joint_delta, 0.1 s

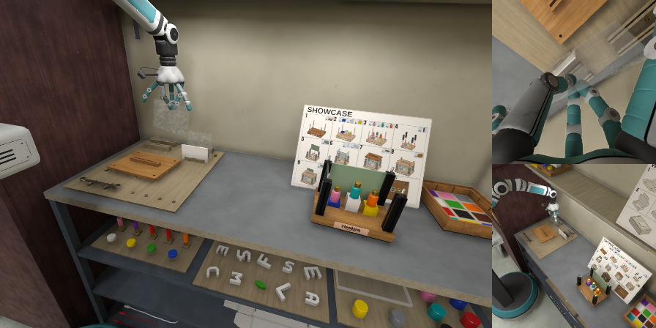R joints 9 41 79 0 60 1, 682 -103 252, 0 0 -100, 99 -17 0, 0, tips 0 -8 147, 112 -36 130, 6 6 147, -4 6 150, -110 -36 131. Torso joints 824. Base. Camera -143 -603 486, 87 19 -46, 24 -97 6

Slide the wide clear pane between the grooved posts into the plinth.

R502500499501501498522t500526481i500500500m484481482r517476480l498499498 B500491500
